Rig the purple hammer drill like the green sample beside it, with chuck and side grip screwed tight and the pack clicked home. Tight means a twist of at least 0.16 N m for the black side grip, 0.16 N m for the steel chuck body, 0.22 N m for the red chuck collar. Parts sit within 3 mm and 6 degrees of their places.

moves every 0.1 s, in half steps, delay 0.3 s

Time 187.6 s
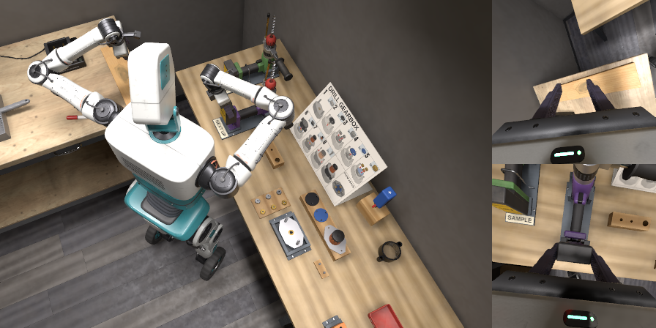C564 R491843478522597511541500409072e538771429 L384818532498590544521543412062e322787474

R499508498498498501500
R499508498
R497508499
R497508499
R497510499
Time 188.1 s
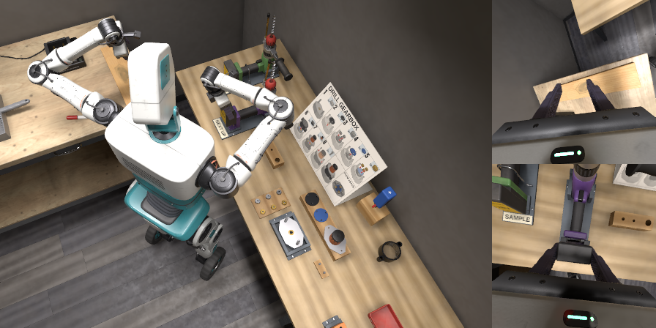C564 R491846478522597510542500409072e538772429 L384818532498590544521543412062e322787474

R499510498
R499508498
R497508499
R497508499
R497508499
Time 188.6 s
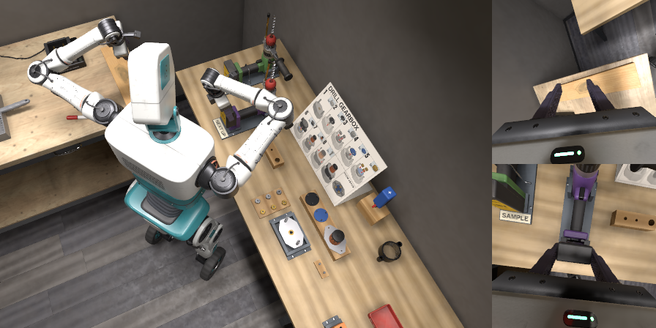C564 R491849478522597510542500409072e538774430 L384818532498590544521543412062e322787474

R499508498
R499510498
R499510498
R497508499
R497508499
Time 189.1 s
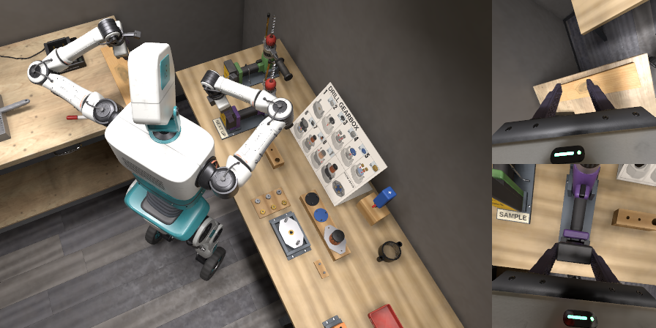C564 R491852478522597510542500409072e538776430 L384818532498590544521543412062e322787474

R497508499
R497508499
R499508498
R499512498
R499516498
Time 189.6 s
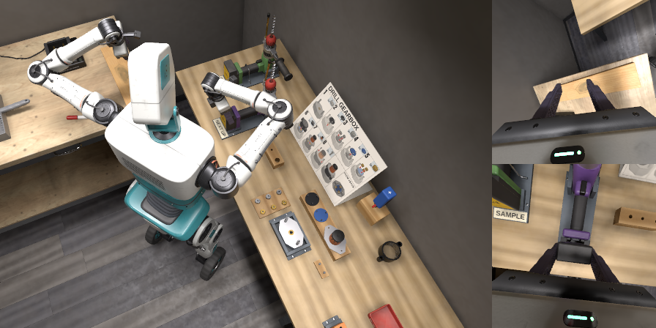C564 R491855478522597510542500409072e537777431 L384818532498590544521543412062e322787474

R499522498
R496524498
R496528498
R496524498
R499500503
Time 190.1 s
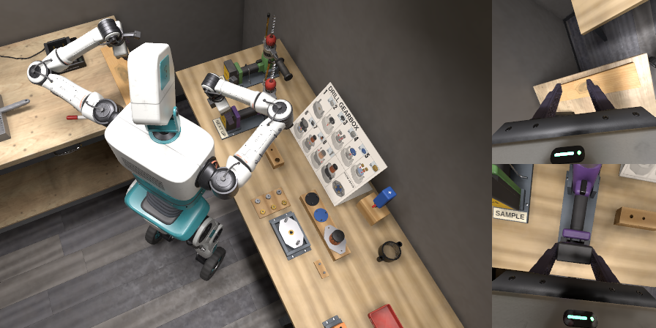C564 R491855478522597511542500409072e538778431 L384818531498590544521543412062e322787474

R498500501
hold
hold
hold
hold
R500498500500500500500
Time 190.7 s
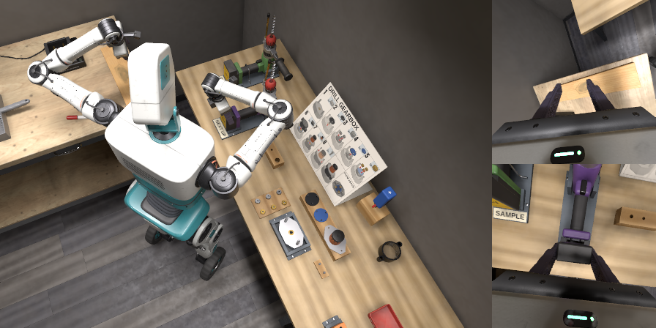C564 R491855478522597511542500409072e538778431 L384818532498590544521543412062e322787474

hold
hold
hold
hold
R500500500500500500528
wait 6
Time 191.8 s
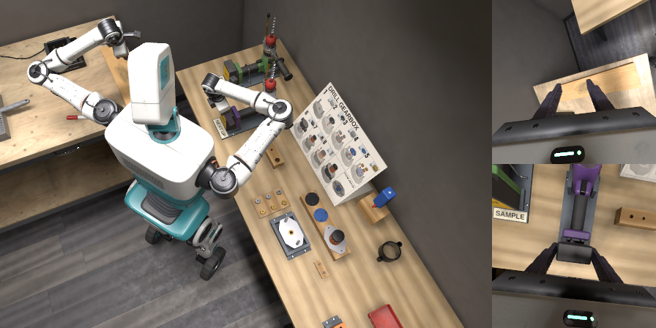C564 R491855478522597511542500409100e538777430 L384818532498590544521543412062e322787474

hold
R492474495
R486446493
R482430490
R485426488501500502500
R500426486508502505500
R519430481518504510500
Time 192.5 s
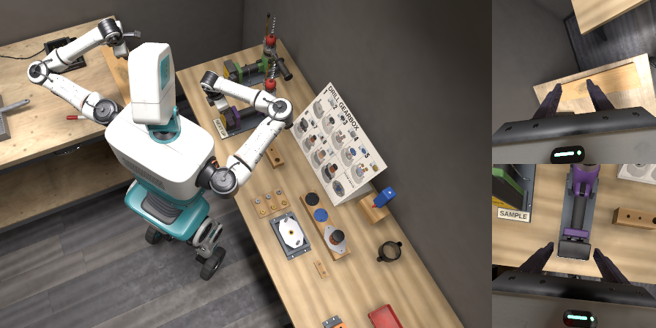C564 R489849478522597511542501409100e537774430 L384818532498590544521543412062e322787474

R532438476525506512500
R540446477527506516500
R541450478528506517500
R540452477525504517500
R533460481520504513500
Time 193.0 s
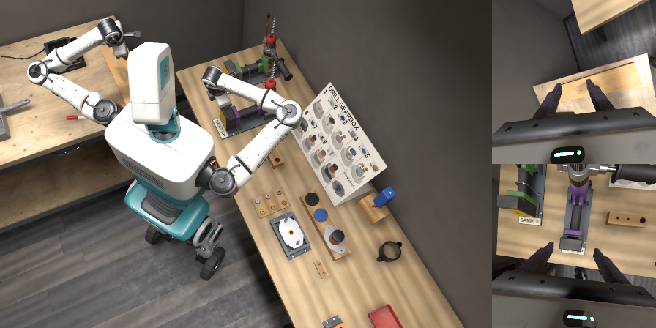C564 R491830473517596522539514409100e545766420 L384818532498590544521543412062e322787474

R523470487515504509500
R510484493508502505500
R503496498
hold
hold
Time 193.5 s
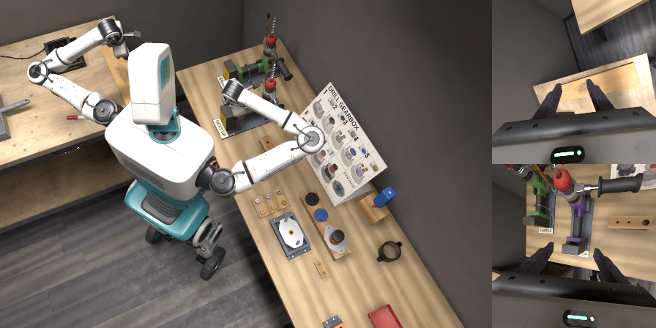C564 R501819468505590543531539414100e560767399 L384818532498590544521543412062e322787474

hold
hold
hold
hold
hold
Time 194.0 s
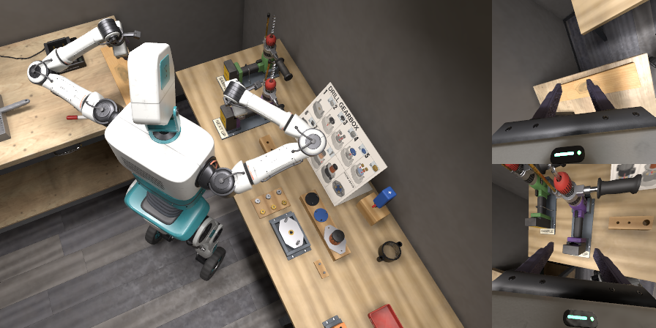C564 R501818467505590544531540414100e560768398 L384818532498590544521543412062e322787474

hold
hold
hold
hold
hold
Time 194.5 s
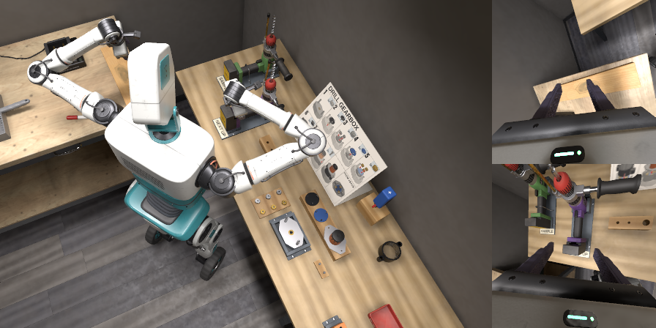C564 R501818467505590543531540414100e560768398 L384818532498590544521543412062e322787474

done
